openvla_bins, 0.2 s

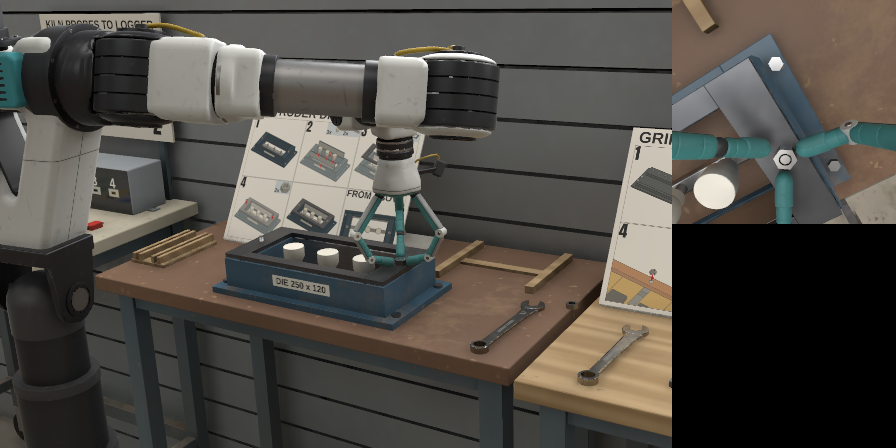R 109 84 1574, 7 95 30, -8 30 -95, 25, tips 0 -19 167, 16 9 167, -16 10 168. Base. Camera 1467, -6 -95 -30

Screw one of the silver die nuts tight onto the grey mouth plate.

128 129 128 128 128 128 33 128 130 128 127 127 128 129 127 128 128 128 128
